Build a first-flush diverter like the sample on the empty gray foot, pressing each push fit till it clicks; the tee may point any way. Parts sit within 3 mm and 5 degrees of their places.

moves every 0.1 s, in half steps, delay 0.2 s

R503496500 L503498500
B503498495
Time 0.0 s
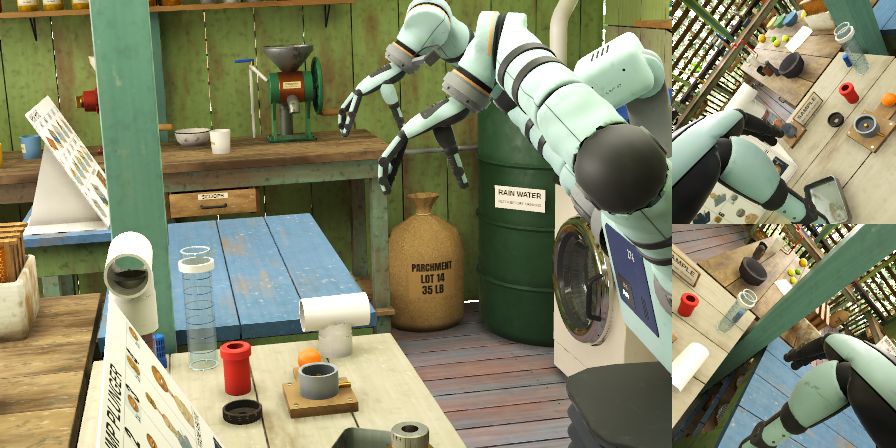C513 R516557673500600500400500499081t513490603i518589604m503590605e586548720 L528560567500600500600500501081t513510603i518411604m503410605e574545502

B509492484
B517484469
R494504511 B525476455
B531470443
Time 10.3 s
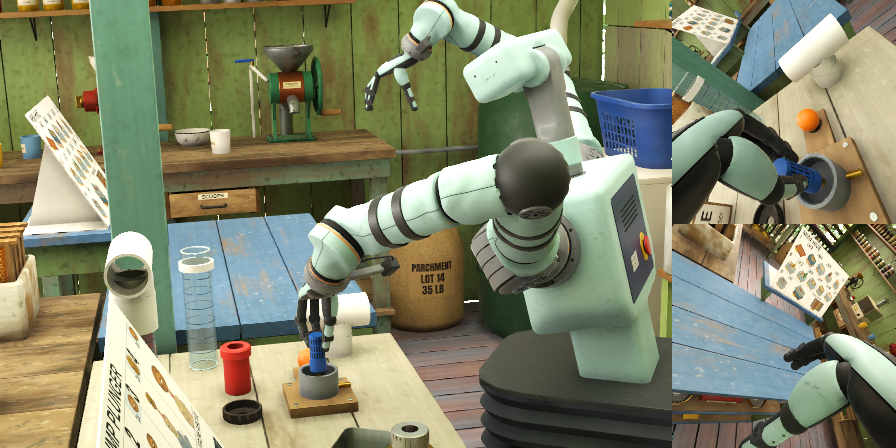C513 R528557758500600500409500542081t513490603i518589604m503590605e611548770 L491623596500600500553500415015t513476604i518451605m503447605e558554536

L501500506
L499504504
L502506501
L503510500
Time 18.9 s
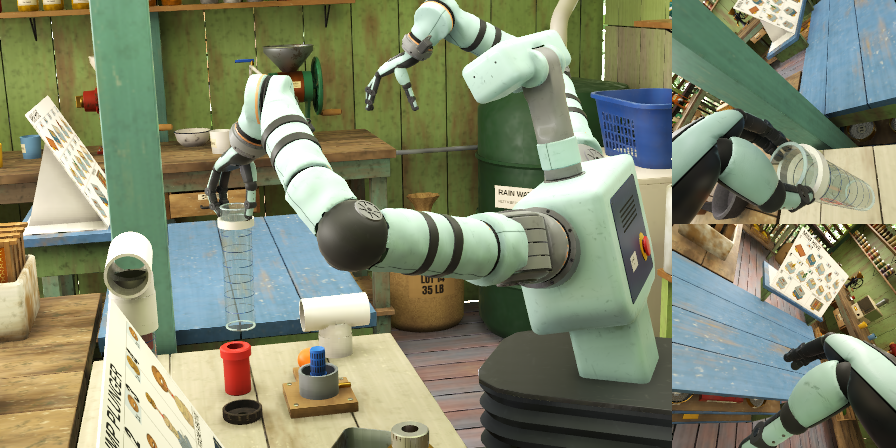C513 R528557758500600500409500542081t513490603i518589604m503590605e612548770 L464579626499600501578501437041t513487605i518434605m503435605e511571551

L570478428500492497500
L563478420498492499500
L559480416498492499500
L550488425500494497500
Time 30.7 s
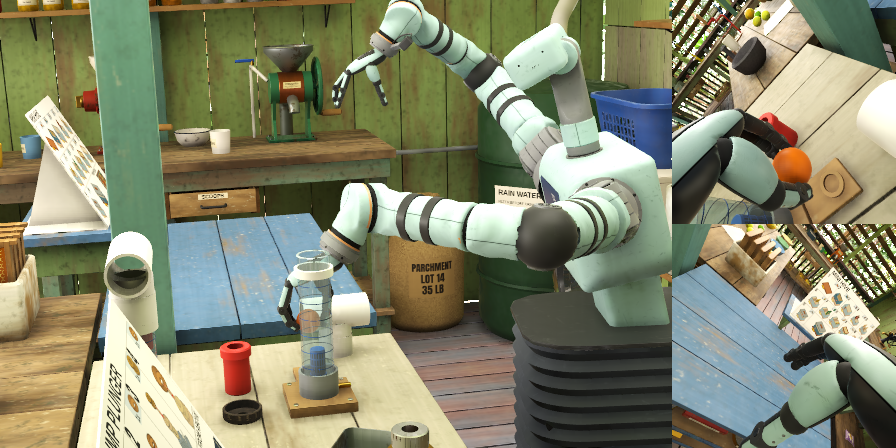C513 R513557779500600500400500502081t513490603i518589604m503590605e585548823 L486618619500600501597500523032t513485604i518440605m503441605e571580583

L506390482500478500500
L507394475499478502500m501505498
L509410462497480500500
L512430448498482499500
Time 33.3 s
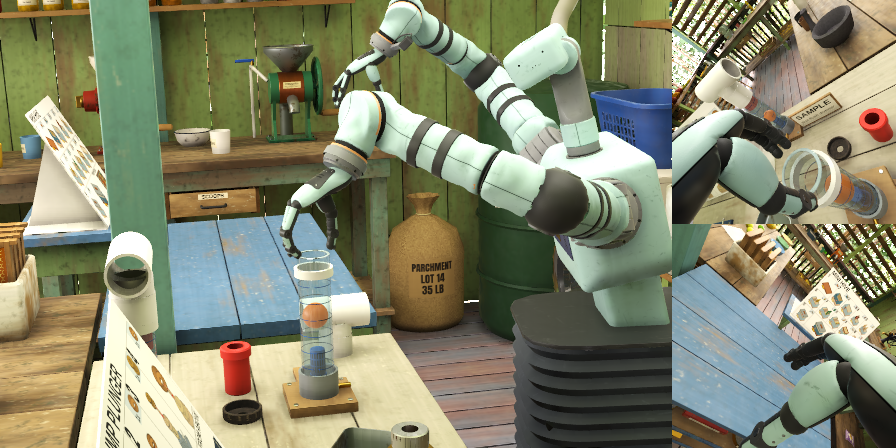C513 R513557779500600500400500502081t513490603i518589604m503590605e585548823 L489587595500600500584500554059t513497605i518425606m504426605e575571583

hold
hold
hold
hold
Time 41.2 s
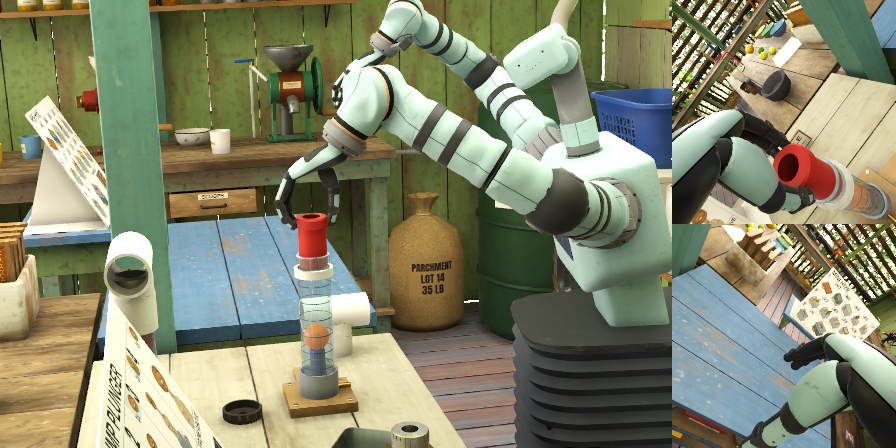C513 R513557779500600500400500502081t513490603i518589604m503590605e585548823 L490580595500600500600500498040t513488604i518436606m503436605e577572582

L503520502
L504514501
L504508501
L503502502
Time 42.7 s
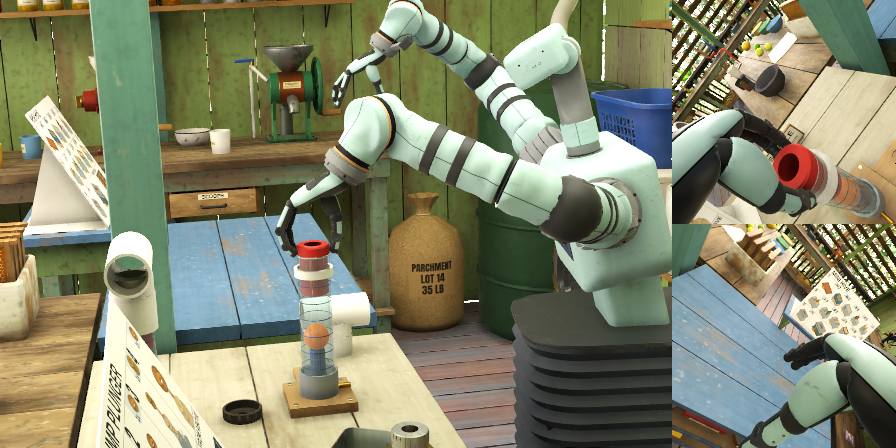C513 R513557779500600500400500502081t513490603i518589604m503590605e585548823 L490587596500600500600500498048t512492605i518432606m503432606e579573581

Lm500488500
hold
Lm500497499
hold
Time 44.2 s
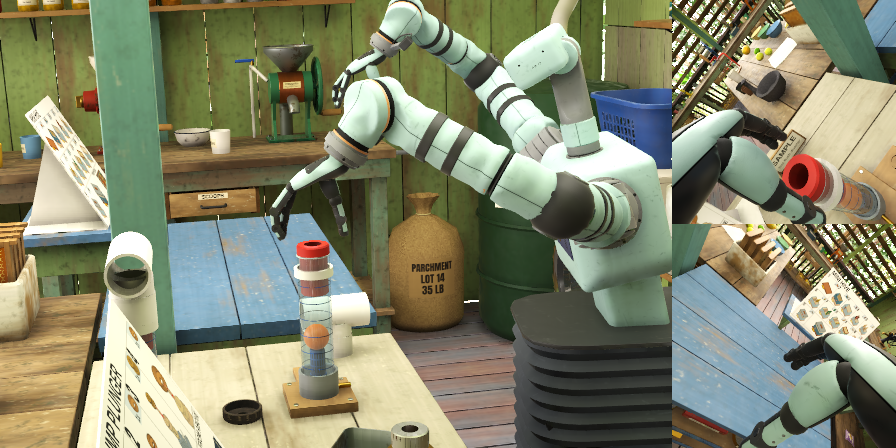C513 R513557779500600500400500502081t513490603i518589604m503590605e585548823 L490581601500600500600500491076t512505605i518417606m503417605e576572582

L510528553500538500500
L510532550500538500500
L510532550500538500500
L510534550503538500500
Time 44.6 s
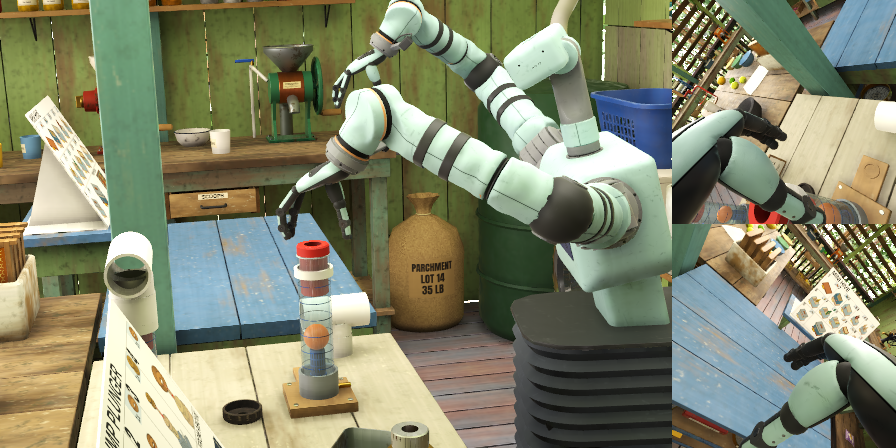C513 R513557779500600500400500502081t513490603i518589604m503590605e585548823 L492587611500600499594500467076t512505605i518417606m503417605e576575582

L508536549503538500500
L508534549500538500500
L508534549500538500500
L508536549500538500500
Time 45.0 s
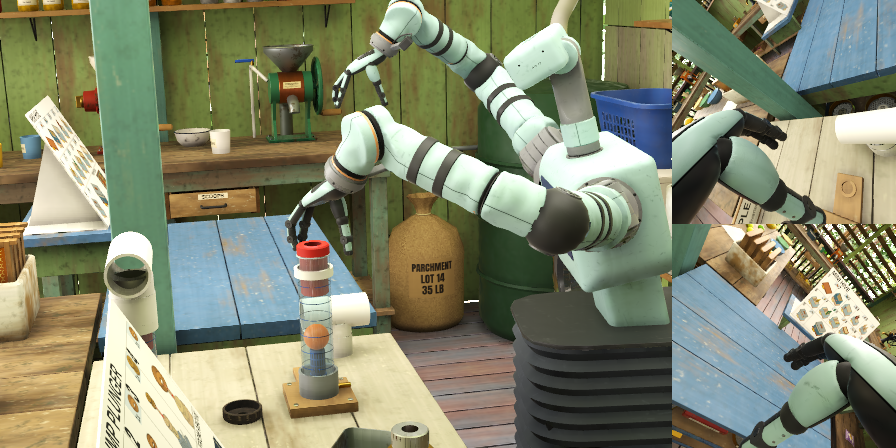C513 R513557779500600500400500502081t513490603i518589604m503590605e585548823 L493596622500600500581500441076t512505605i518417606m503417605e573580582

L508536549500538500500e477520510
L509536547501536498500e472520514
L511534548501536498500
L510536550500538500500
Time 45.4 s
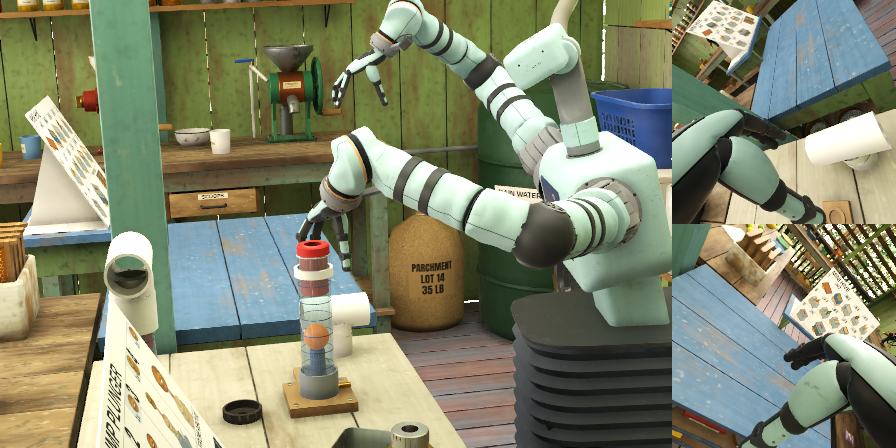C513 R513557779500600500400500502081t513490603i518589604m503590605e585547823 L495605634500600500557500418076t512505605i518417606m503417605e569584584

L508536549500536500500
L507532543500524500500
L507524533502512501500
L505510519
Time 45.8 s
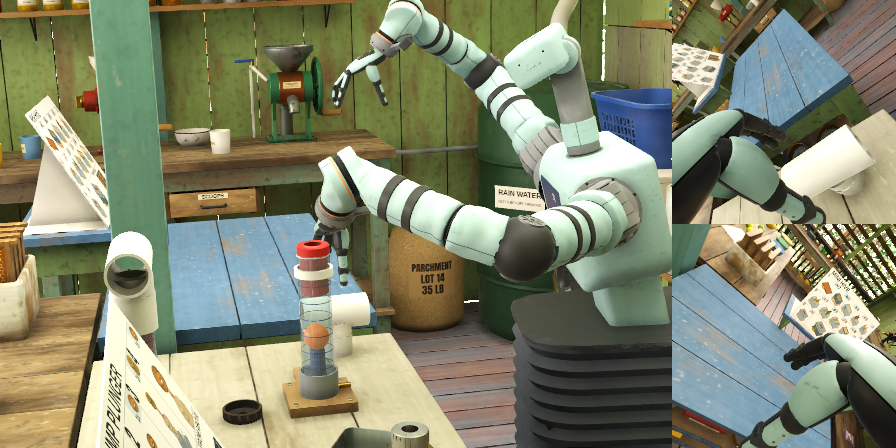C513 R513557779500600500400500502081t513490603i518589604m503590605e585547823 L496613644500600499536499407076t512505605i518417606m503417605e563590588

L505500506
hold
hold
L501512498500504500500t500498500i499501500m500503501
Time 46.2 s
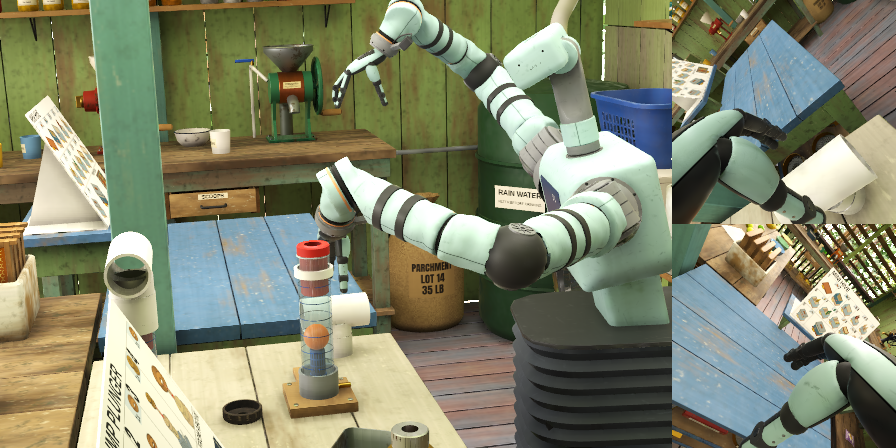C513 R513557779500600500400500502081t513490603i518589604m503590605e585547823 L497615647500600500533500406076t512505605i518417606m503417605e562592588

L502528497500506500500t500495500i499504500m500506501
L502540497500506500500m500505500
L504546498500508500500t500496500m500504500
L504538498t500496500i500503500m500504500
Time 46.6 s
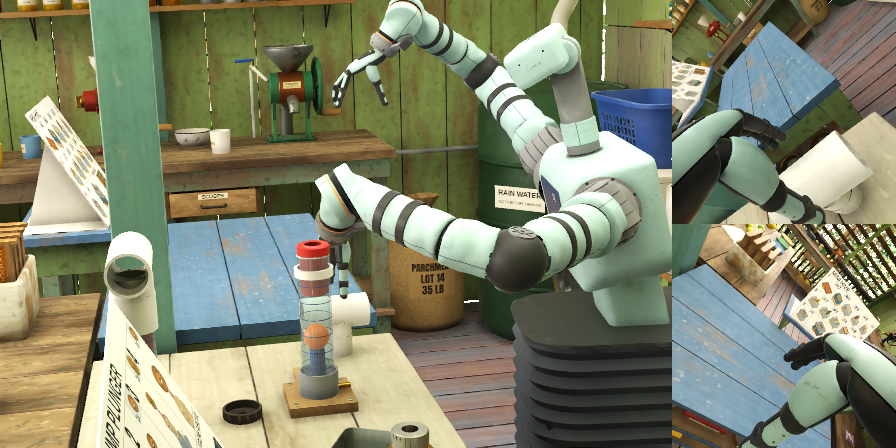C513 R513557779500600500400500502081t513490603i518589604m503590605e585547823 L497620647500600500531500405070t513502605i517419606m503420606e562595588

L503524500t500496500m500505500
L503510502t500496500i500503500m500505500
Lt500496500m500505500
Lt500496500i500502500m500499500
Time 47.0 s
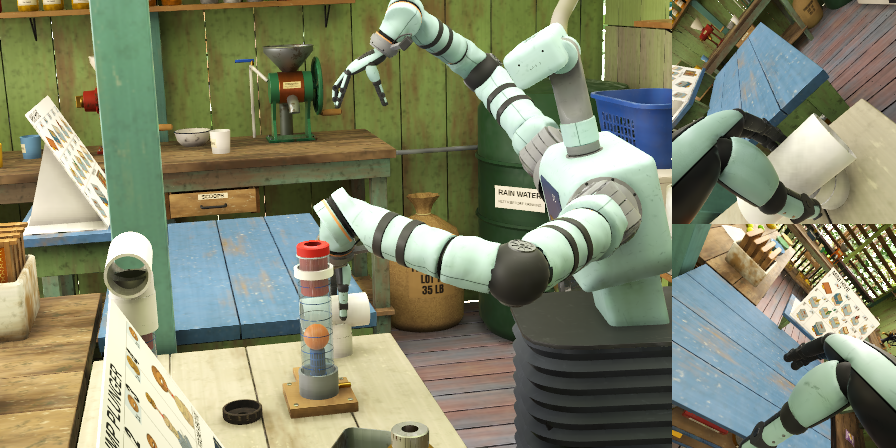C513 R513557779500600500400500502081t513490603i518589604m503590605e585547823 L497628647500600500528500404060t513497605i517423606m503426605e563598588

Li500503500
L501498498t500496500
hold
Lt500496500i500502500
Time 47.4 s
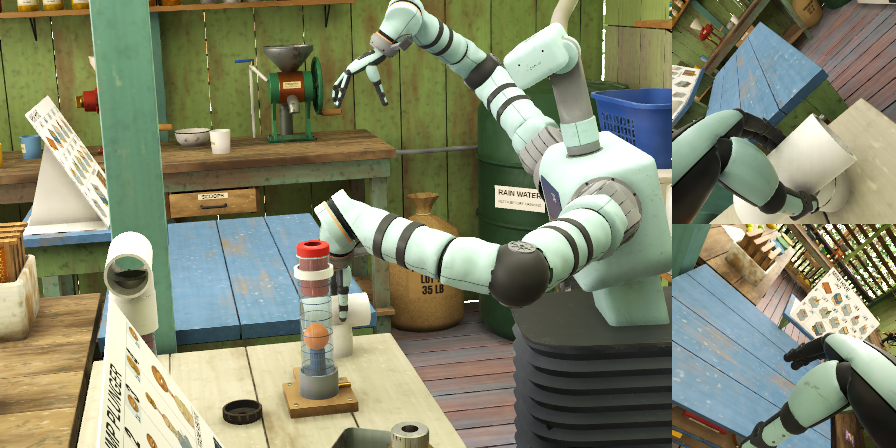C513 R513557779500600500400500502081t513490603i518589604m503590605e585547823 L497628647500600500528500404056t513494605i517425606m503425605e563598588

Lt500502500i500502500
hold
Lt500492500i500503500m500503500
L503496500t502475496i500513499m500509499
Lt503461490i500523497m500514498
Lt503461487i500526495m500514497
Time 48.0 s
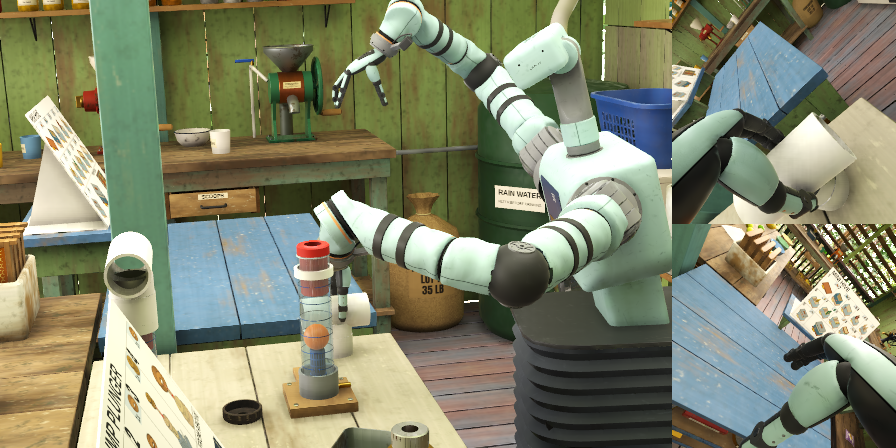C513 R513557779500600500400500502081t513490603i518589604m503590605e585547823 L497628647500600500528500404051t513490605i517428606m503426605e563598588

Lt503461486i500528494m501517496
Li499529493
L502494501i499529494
L502482501t504460486i499528494
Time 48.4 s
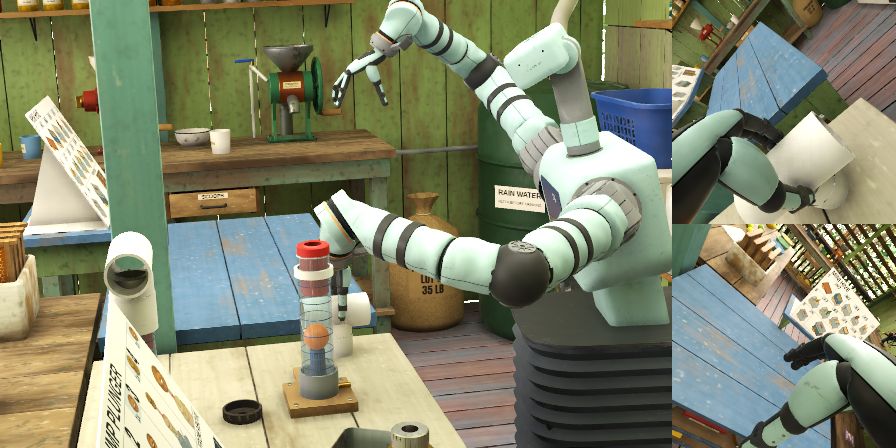C513 R513557779500600500400500502081t513490603i518589604m503590605e585547823 L497628647500600500528500404049t513489605i518429605m504427605e563598588

L503464500500498500500
L502440497500494500500
L502418494500486500500
L501406488500476500500
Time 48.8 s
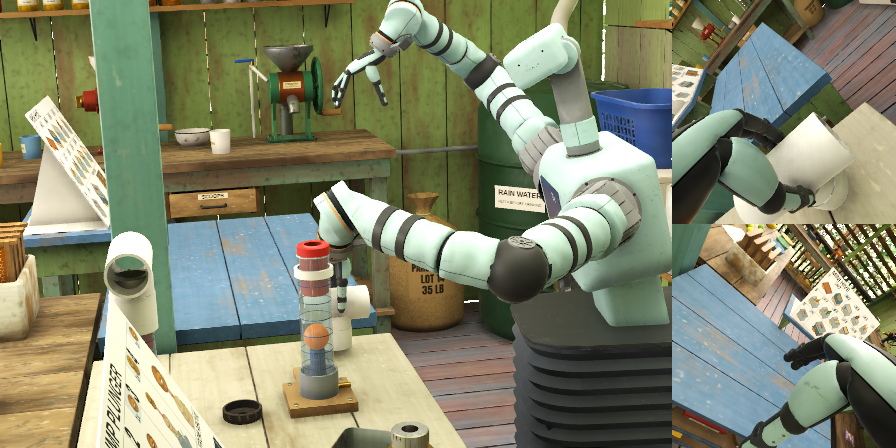C513 R513557779500600500400500502081t513490603i518589604m503590605e585547823 L497621646500600500530500405049t513489605i518429605m504428605e562594588

L501400483500468500500
L499400474500466500500
L498402466500464500500
L497408458500464500500
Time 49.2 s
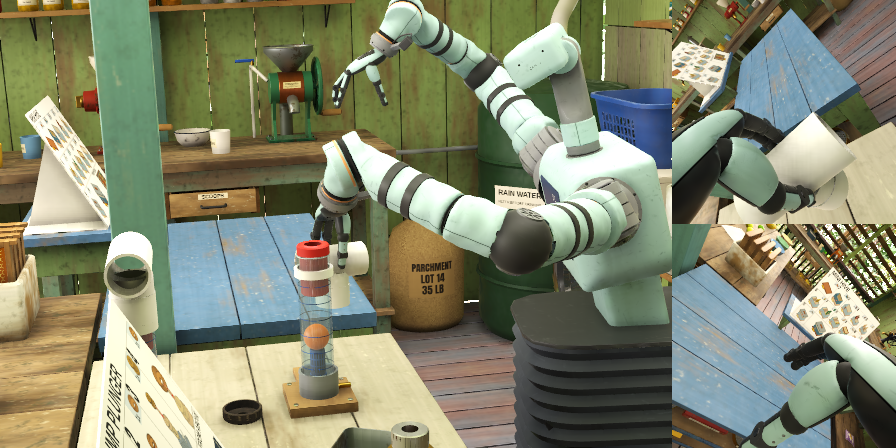C513 R513557779500600500400500502081t513490603i518589604m503590605e585547823 L496600642500600500550500414049t513489605i518429605m504428605e564583587

L496412452499466502500
L495416444499466502500
L494420435500464500500
L492426428500464500500
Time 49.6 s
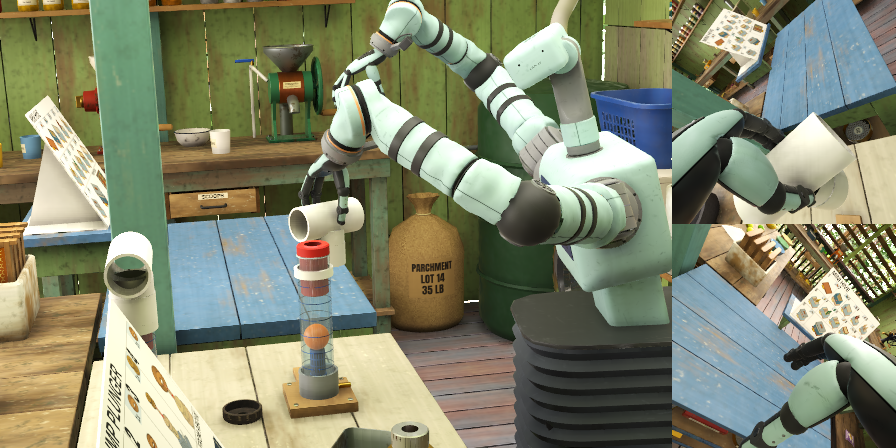C513 R513557779500600500400500502081t513490603i518589604m503590605e585547823 L495578629500600500574500433048t513489605i518429605m504428605e567574587

L491434426499466502500
L492438421499466502500
L492444418499466502500
L491456420497468500500
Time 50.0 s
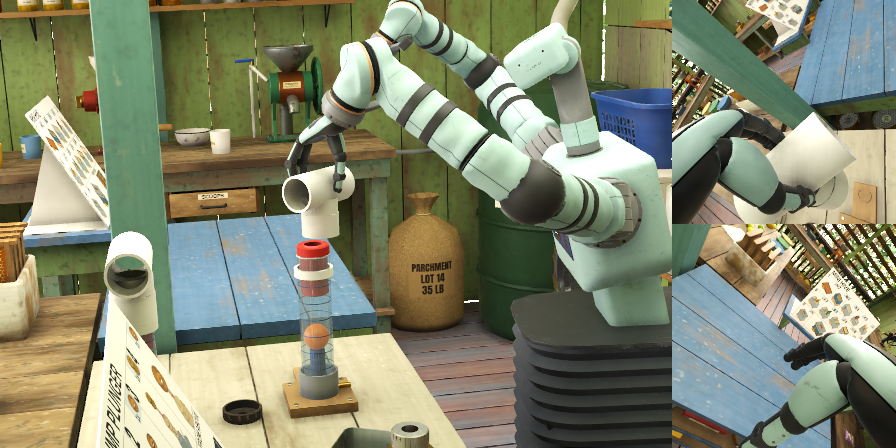C513 R513557779500600500400500502081t513490603i518589604m503590605e585547823 L492564612500600501589500455048t513489605i518429605m504428605e568567589

L491470426497472500500
L494494442497480500500
L498516460499490502500
L500526480499496502500
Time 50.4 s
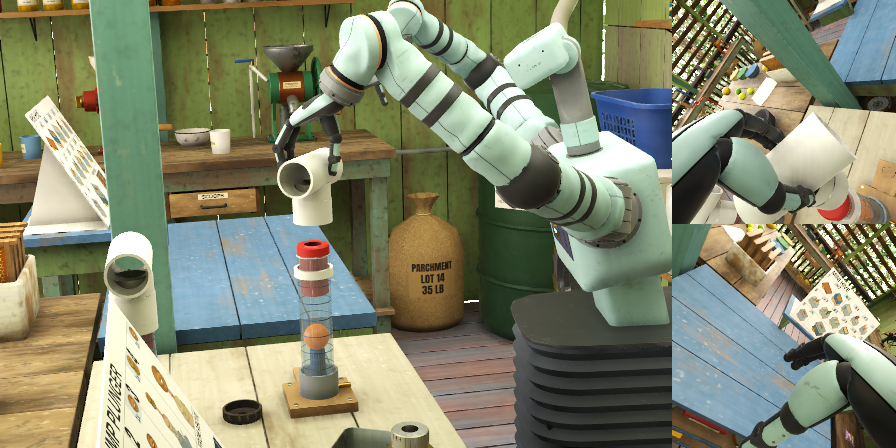C513 R513557779500600500400500502081t513490603i518589604m503590605e585547823 L491560598500600501596500471048t513489605i518429605m504428605e567564591

L502522494
L503510500
L503500502
hold
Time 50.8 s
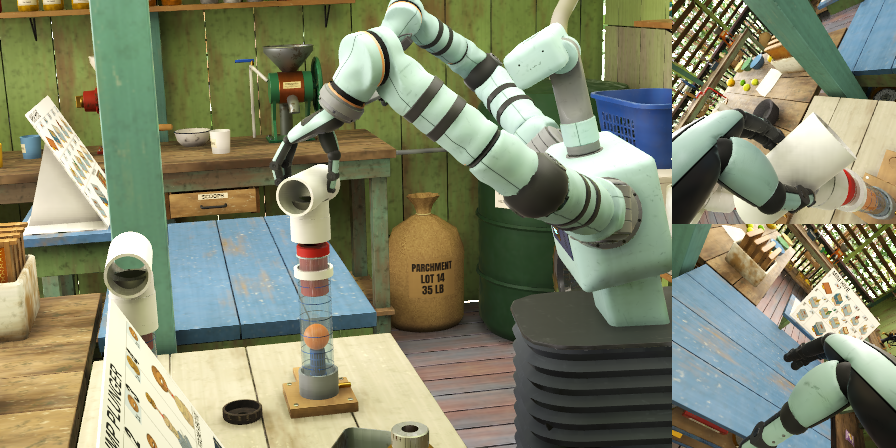C513 R513557779500600500400500502081t513490603i518589604m503590605e585547823 L490565595500600500596500473048t513489605i518429605m504428605e569566588

Lt505460485i499527494m499516497
hold
hold
L505496504
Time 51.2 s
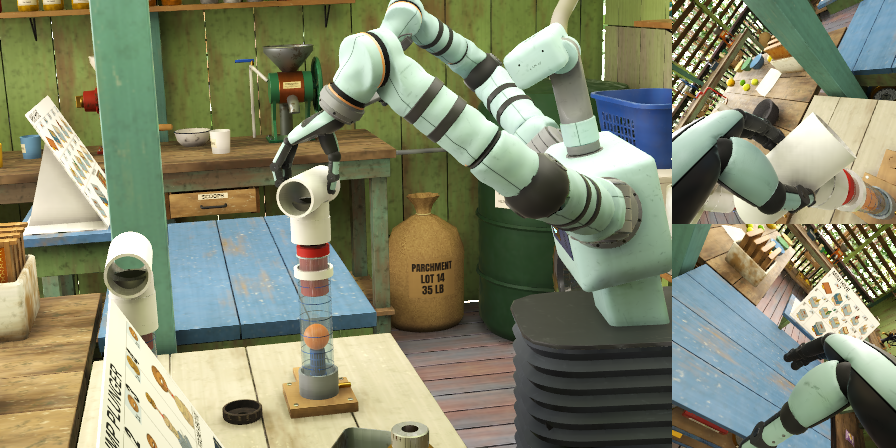C513 R513557779500600500400500502081t513490603i518589604m503590605e585547823 L490565595500600500596500473048t514489605i517429605m503428605e569566588

L505498506
L504502508
L504506505
L503510502
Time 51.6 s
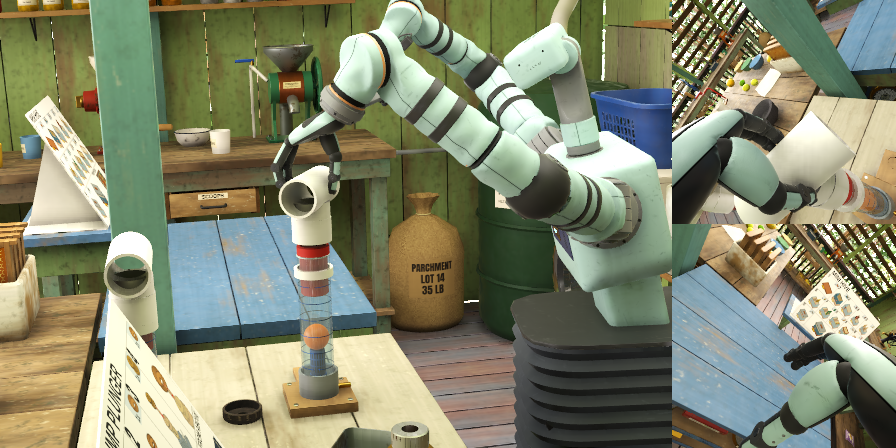C513 R513557779500600500400500502081t513490603i518589604m503590605e585547823 L490566596500600500596500473048t515489604i517429605m503428605e570567588

L504516501
L503522500
L503526500t502460486m501515497
L503524500
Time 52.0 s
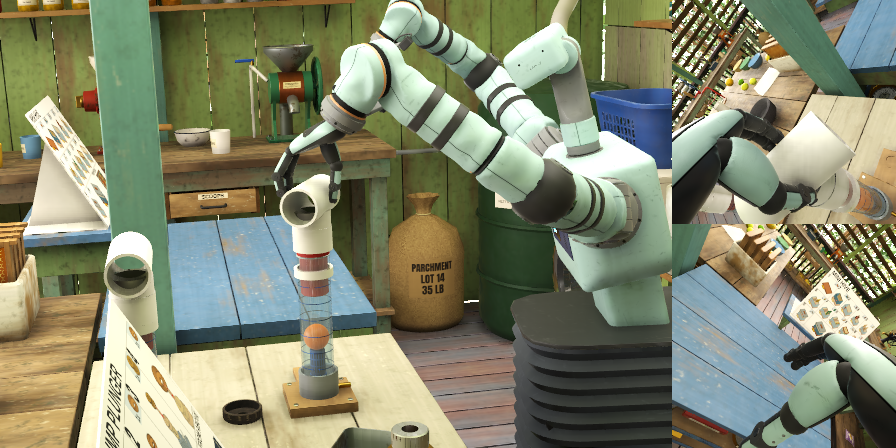C513 R513557779500600500400500502081t513490603i518589604m503590605e585547823 L490570596500600500596500473048t515489604i517429605m502428605e572569586

L503518500
L502514501
L502512501
L502516501
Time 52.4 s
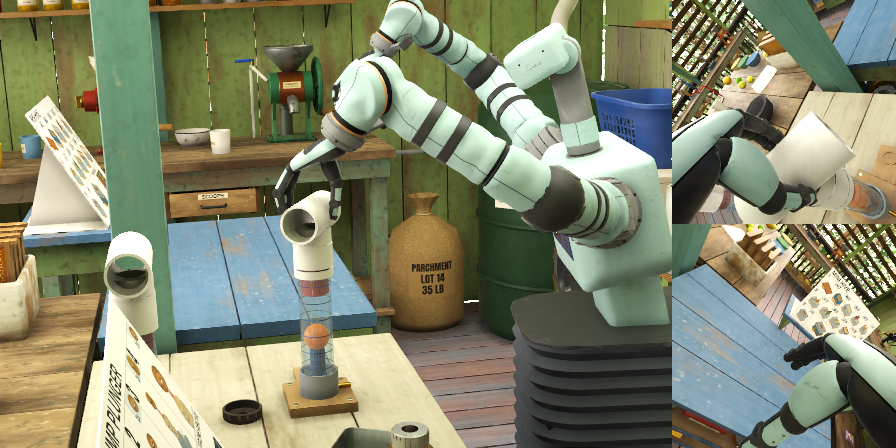C513 R513557779500600500400500502081t513490603i518589604m503590605e585547823 L490575596499600500596501473048t514489604i517429605m503428605e574570584

L502524501
L500522500
L500518497
L501516498500500497500
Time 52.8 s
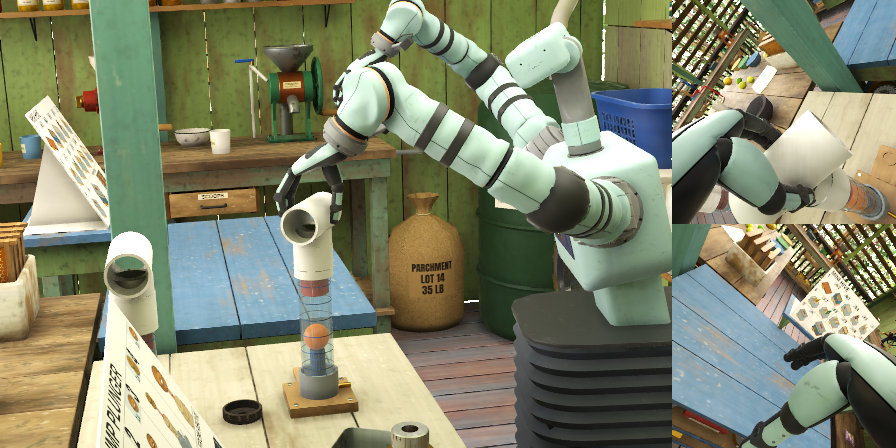C513 R513557779500600500400500502081t513490603i518589604m503590605e585547823 L491577596499600500596501473048t513488604i517429605m503428605e575571583

hold
Lt504462488i500525496m501515498
L501514498t501481496i500512499m501507499
L501510498t500501500i500500501m500500501
L501506498i500499500m500499500
L500500500t500502500i500499500m500499500
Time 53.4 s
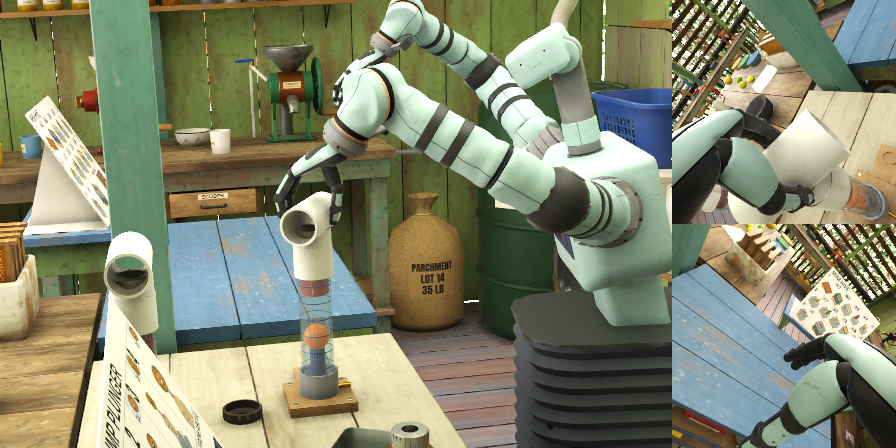C513 R513557779500600500400500502081t513490603i518589604m503590605e585548823 L491577596499600500596501473049t512489604i517428605m503427605e575571583

L503490500t500502500i500498500m500498500
L504488501t500502500i500496500m500496500
L504482501t500511500i500491500m500491500
L502472501t500515500i501487499m500487500
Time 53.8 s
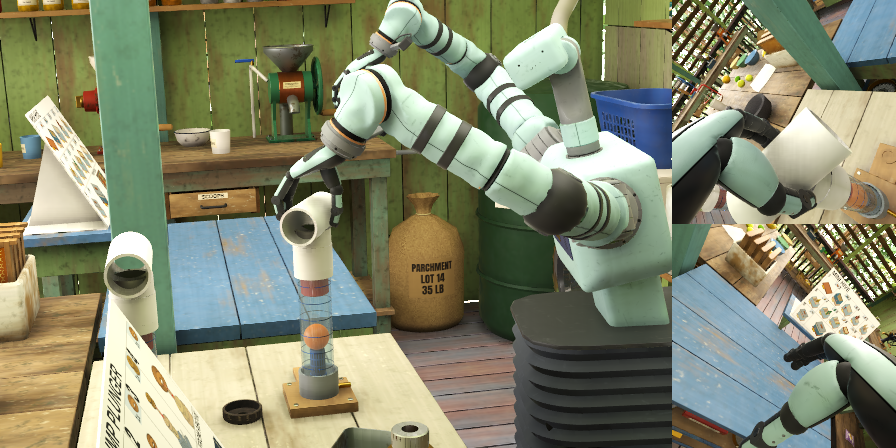C513 R513557779500600500400500502081t513490603i518589604m503590605e585548823 L490577596500600500596500473054t512492604i517426605m503425605e575571584

L502458501t500515499i501488499m500488500
L503442502t500509499
L520438503i500499500m501497500
L544448501t500501500i500502501m501501500
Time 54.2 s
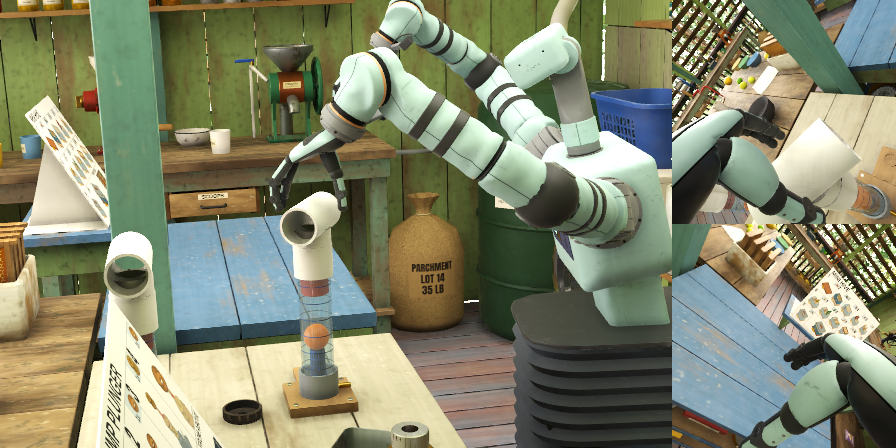C513 R513557779500600500400500502081t513490603i518589604m503590605e585547823 L491567596500600500596500473081t512508604i518411604m503411605e571568587

L571464499
L594484499m500502500
L602498498
L601504499
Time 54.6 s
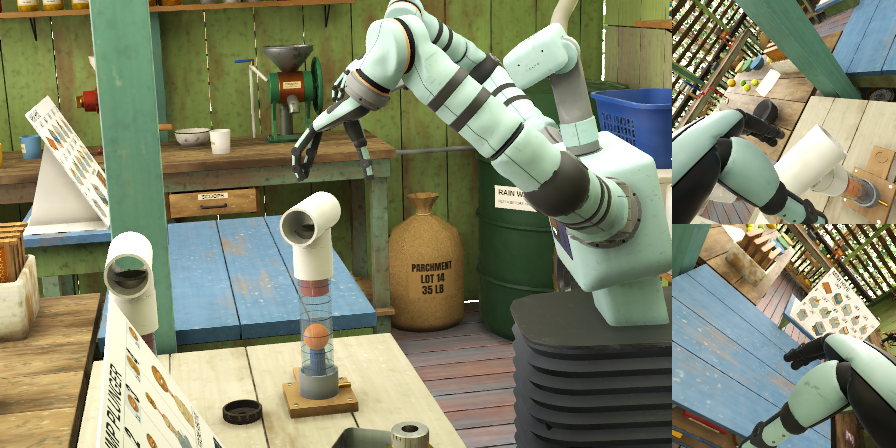C513 R513557779500600500400500502081t513490603i518589604m503590605e585547823 L505561596499600499596500474081t512508604i518413605m504412605e581565583

L582504502
L559502502
L533502503
L513500503
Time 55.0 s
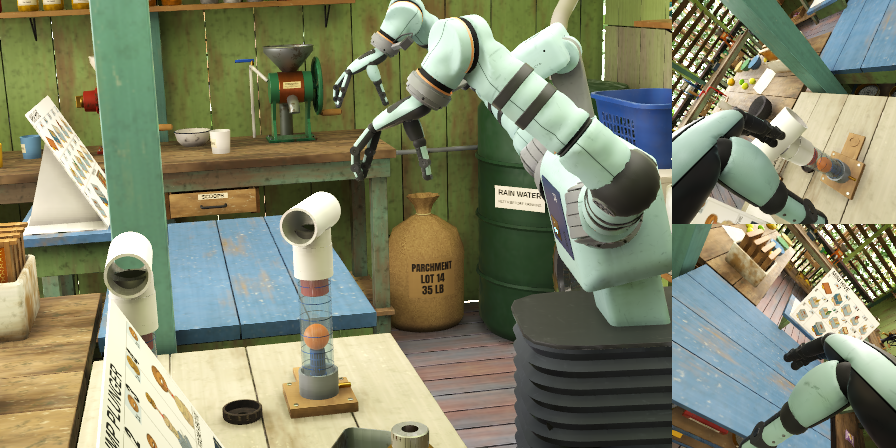C513 R513557779500600500400500502081t513490603i518589604m503590605e585547823 L522562596499600499596501473081t512508604i518414605m503413605e600564578

hold
hold
hold
hold
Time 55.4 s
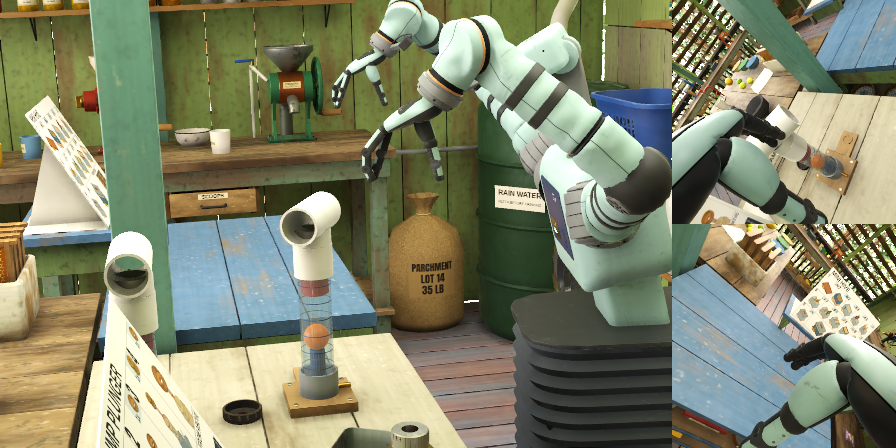C513 R513557779500600500400500502081t513490603i518589604m503590605e585547823 L524562596500600500596500473081t512508604i518414605m503413605e602564578

hold
hold
hold
hold
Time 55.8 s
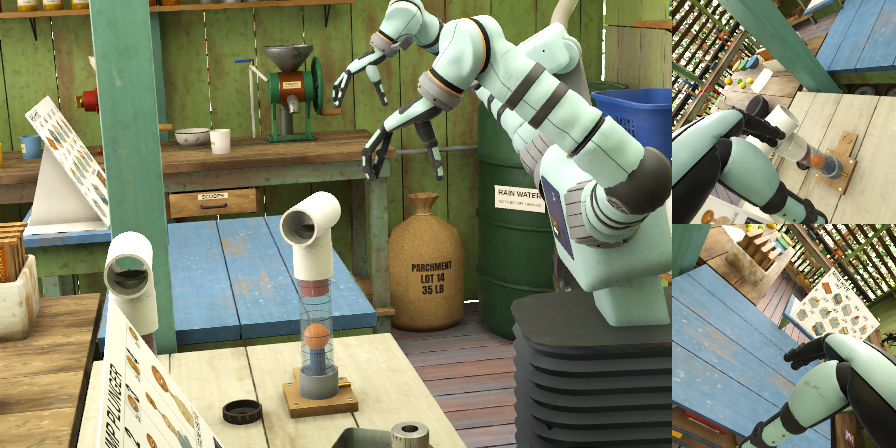C513 R513557779500600500400500502081t513490603i518589604m503590605e585547823 L524562596500600500596500473081t512508604i518414605m503413605e602564578

hold
hold
hold
hold
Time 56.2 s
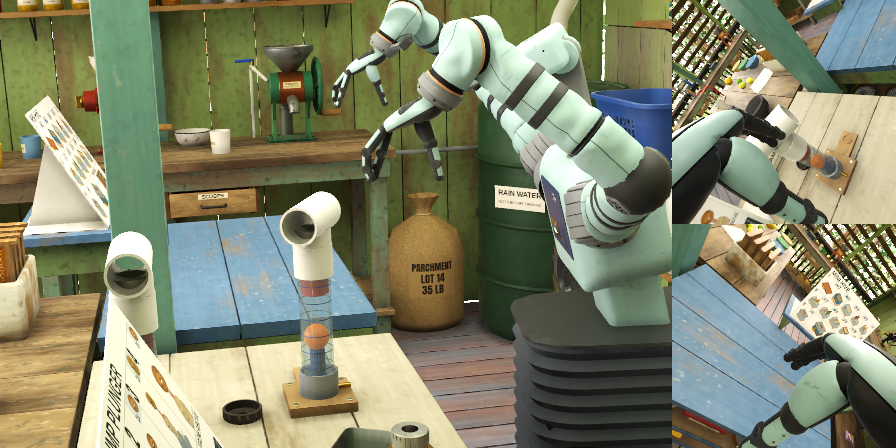C513 R513557779500600500400500502081t513490603i518589604m503590605e585547823 L524562596500600500596500473081t512508604i518414605m503413605e602564578

hold
hold
hold
hold
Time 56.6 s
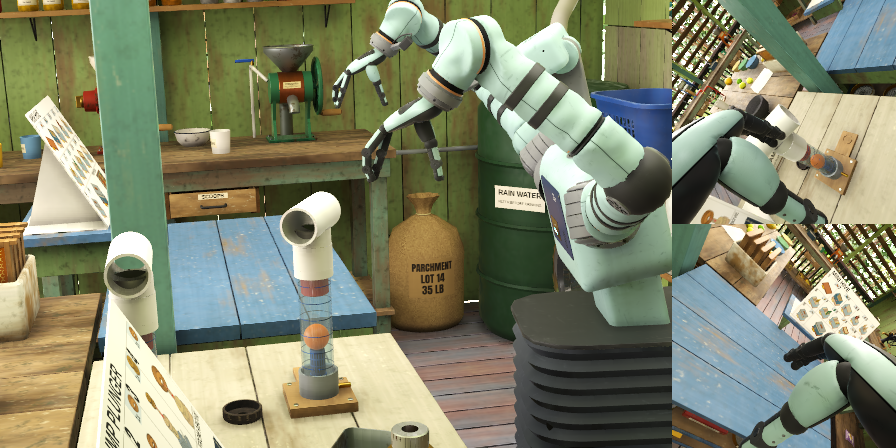C513 R513557779500600500400500502081t513490603i518589604m503590605e585547823 L524562596500600500596500473081t512508604i518414605m503413605e602564578

done
